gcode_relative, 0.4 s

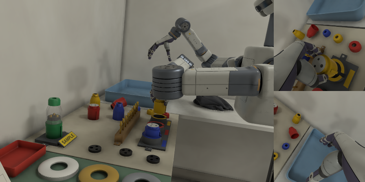R 501 -392 1085, 0 0 -100, 100 0 0, 96, tips 15 -12 123, 21 106 124, 4 106 125, -13 107 122, -28 104 102. L 449 -142 895, 2 1 -100, -83 56 -1, 50, tips 15 -17 124, 25 -82 126, 6 -81 125, -10 -42 56, -22 -42 51. Camera 374 938 1171, 17 -96 -21, -98 -20 9

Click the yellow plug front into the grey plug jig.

T2 G91 G1 X-1.5 Y-0.9 Z-9.9 A0.0 B0.0 C0.0 S35.0
